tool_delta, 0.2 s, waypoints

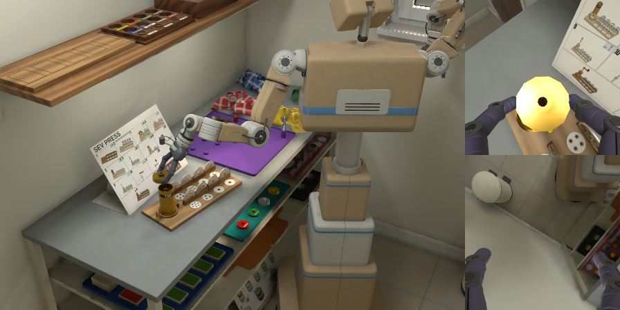R 870 957 2201, 0 100 0, -100 0 2, 126, tips 0 -74 146, 0 74 147. L -268 1111 1630, -54 81 -23, -31 6 95, 60, tips 0 39 146, 0 -38 146. Base. Camera 1285, 0 53 85, 100 0 0

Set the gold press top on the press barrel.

R500501500 L492484500503484484485t500473493i500541487 B500500500
